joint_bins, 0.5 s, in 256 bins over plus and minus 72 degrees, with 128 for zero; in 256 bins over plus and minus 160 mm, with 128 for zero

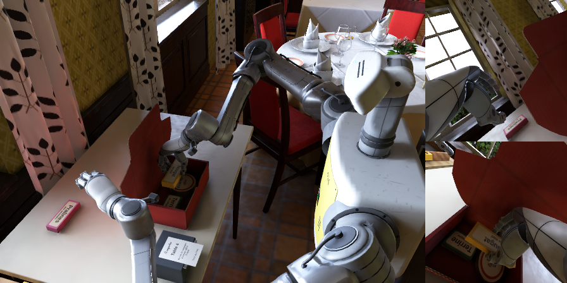R joints 81 68 -99 129 37 -65 100, 605 -211 139, 0 0 -100, 100 -4 0, 39, tips 13 18 134, 25 74 136, 7 74 136, -11 74 131. L joints 54 41 -65 99 -16 -36 91, 757 14 223, 60 -38 -70, -66 27 -70, 55, tips 13 -15 134, 25 -87 136, 7 -86 136, -11 -87 131. Torso joints 716. Camera 241 650 953, 20 -78 -60, -97 -24 -1

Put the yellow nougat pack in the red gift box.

118 123 127 122 117 130 131 60 128 128 128 128 128 128 128 128 128 128 128 128 128 128 128 128 128 128 128 136 128 128 128 128 128 128 128 128 128 128 128 128 128
